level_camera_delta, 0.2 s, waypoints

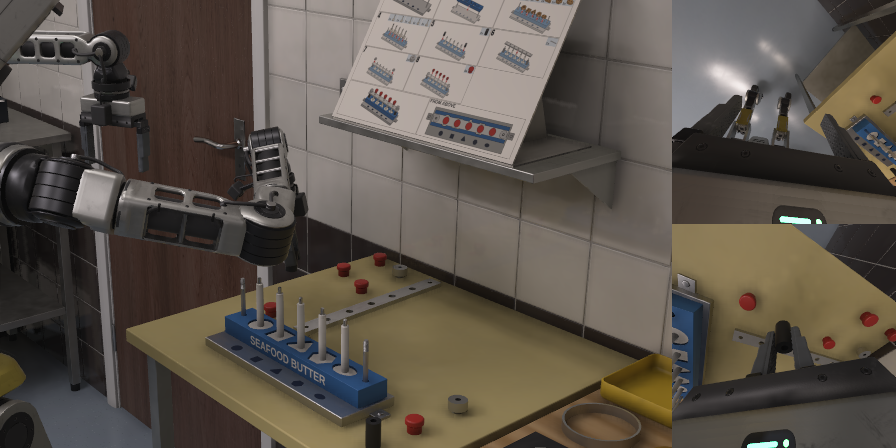R -77 661 1761, 19 98 -3, 18 -1 98, 21. L -405 509 1856, 0 100 0, 91 0 -42, 110. Base. Camera 757, 0 32 95, 100 0 0

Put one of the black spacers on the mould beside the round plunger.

R485472458500496499479 L500500500500500500500 B500500500
